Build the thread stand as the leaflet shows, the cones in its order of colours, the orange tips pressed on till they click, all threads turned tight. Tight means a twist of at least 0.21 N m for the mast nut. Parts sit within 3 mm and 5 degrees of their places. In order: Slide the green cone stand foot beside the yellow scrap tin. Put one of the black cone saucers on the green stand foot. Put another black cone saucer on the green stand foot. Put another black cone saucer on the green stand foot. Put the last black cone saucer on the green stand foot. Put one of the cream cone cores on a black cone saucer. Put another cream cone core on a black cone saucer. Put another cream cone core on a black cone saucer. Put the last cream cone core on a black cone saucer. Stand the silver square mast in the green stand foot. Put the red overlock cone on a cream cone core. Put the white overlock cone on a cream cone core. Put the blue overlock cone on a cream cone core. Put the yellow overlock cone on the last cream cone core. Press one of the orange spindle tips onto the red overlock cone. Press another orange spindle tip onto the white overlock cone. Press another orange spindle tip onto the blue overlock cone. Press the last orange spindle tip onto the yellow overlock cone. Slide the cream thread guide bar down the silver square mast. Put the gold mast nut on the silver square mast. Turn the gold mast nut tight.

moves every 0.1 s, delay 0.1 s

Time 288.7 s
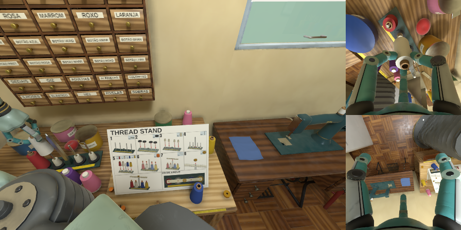C540 R615532247500600500417500556142t500418647i571541647m429541647e623505185 L353619352508599507482494598033t500525646i521489646m478488646e369561280

L501544499
L500542499
L500537499
L500531498
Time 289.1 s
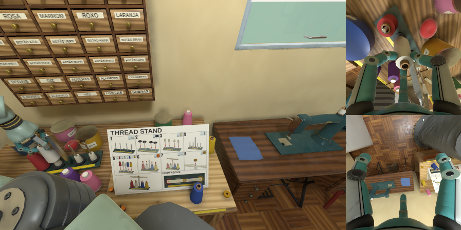C540 R615532247500600500417500556142t500418647i571541647m429541647e623505185 L353633352508599507482494598033t500525646i521489646m478488646e370569281

L500524498e503515503
L501517498
hold
L500503499
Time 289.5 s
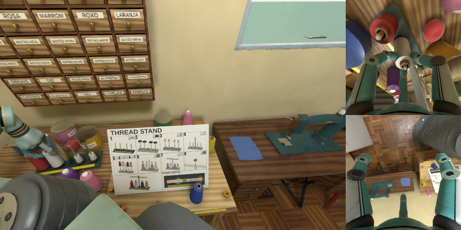C540 R615532247500600500417500556142t500418647i571541647m429541647e623505185 L353643352508599508482494598033t500525646i521489646m478488646e371573281

hold
hold
hold
Lt500488495i489508495m512509494
L501497498t500496499i496503499m504503499
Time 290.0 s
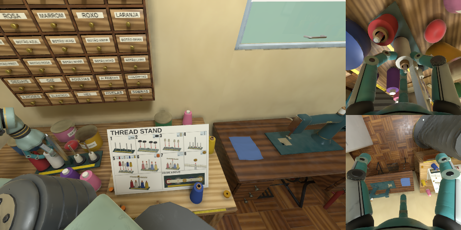C540 R615532247500600500417500556142t500418647i571541647m429541647e623505185 L353644352508599508482494598033t500525646i521489646m478488646e371574282

Lt500501500i501500500m499500500
L500494498t500502500i502499500m498499500
L500484499t500503500i503498500m497499500
L500470499t500504500i503498500m497498500
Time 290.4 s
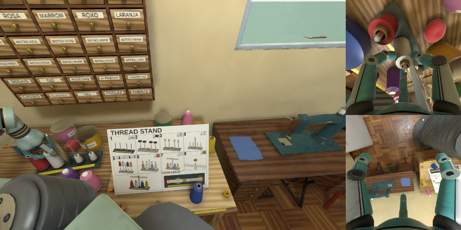C540 R615532247500600500417500556142t500418647i571541647m429541647e623505185 L353643352508599508482494598038t500528646i523488646m476487646e371574281

L500454499t500506500i506496500m495497500e496479496
L501442498e495473497
L503434498i504497500m497498500e496470495
L508430497e496467496
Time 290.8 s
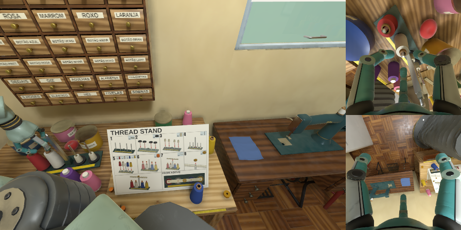C540 R615532247500600500417500556142t500418647i571541647m429541647e623505185 L353629352507599508482493598049t500533646i528484646m472484646e370568280

L518432496m499499500e497470494
L530437495500501500500
L545448494500502501500
L556460492499503502500
